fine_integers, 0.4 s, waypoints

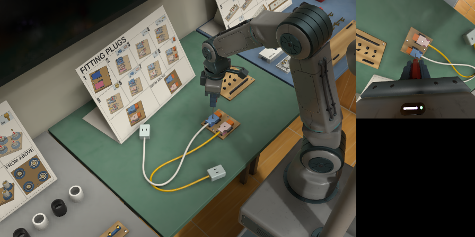R 449 -13 877, 0 0 -100, -50 87 0, 20. Base. Camera -127 784 1932, 44 -48 -76, -75 -66 -2
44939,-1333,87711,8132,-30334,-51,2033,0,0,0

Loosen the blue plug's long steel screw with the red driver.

44903,-1288,87485,9062,-30055,23,1480,0,2,1
